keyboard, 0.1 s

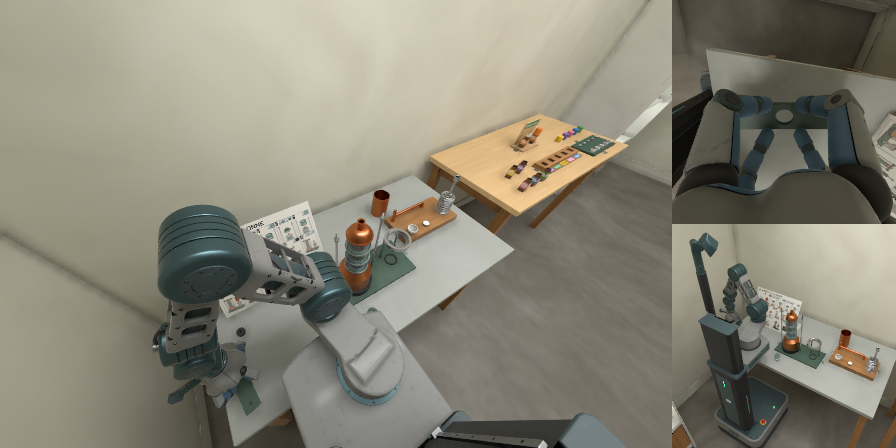R -280 758 104, -1 100 0, 10 0 99, 48, tips 0 -34 157, 34 0 157, 0 34 157, -34 0 157. Base. Camera 836, 0 75 67, 100 0 0

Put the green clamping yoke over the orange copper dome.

> a5 r16 w16 q4 x14 thumb 0 1 0 index -1 0 -1 middle 0 -1 -1 ring 1 0 0
